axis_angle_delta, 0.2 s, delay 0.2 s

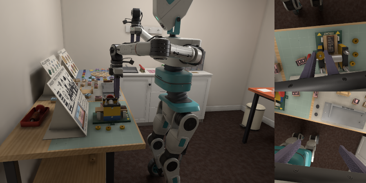R 262 -216 1196, 0 0 -100, 0 -100 0, 128. L 457 114 970, -1 0 -100, 2 100 0, 27. Base. Camera 655 1122 1327, -29 -91 -31, -96 29 5

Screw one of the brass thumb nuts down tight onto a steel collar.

right position: 0.0 0.0 0.0
left position: 0.1 0.1 0.0; rotation: 0.00 0.00 -1.00 36.8; gripper: 4.0
base: 0.0 0.0 0.0
